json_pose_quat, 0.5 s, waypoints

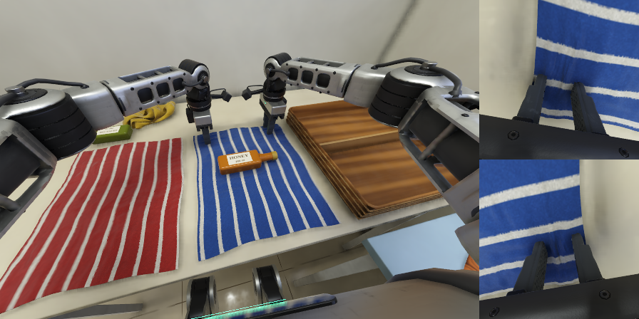R 579 -188 13, 0 0 -100, 100 9 0, 30. L 560 38 14, 1 0 -100, -100 -10 -1, 30. Base. Head -9 49. Camera 117 -12 384, 65 -10 -75, -15 -99 0
{"right": {"position": [0.579, -0.188, 0.013], "rotation": [0.000, 0.674, 0.738, 0.001], "gripper": 0.030}, "left": {"position": [0.560, 0.038, 0.014], "rotation": [0.003, -0.741, 0.672, -0.004], "gripper": 0.030}, "base": [0.000, 0.000, 0.000], "head": [-0.151, 0.849]}

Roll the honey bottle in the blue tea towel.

{"right": {"position": [0.573, -0.189, 0.008], "rotation": [-0.001, 0.674, 0.739, 0.000], "gripper": 0.017}, "left": {"position": [0.556, 0.037, 0.011], "rotation": [0.002, -0.741, 0.672, -0.003], "gripper": 0.018}}
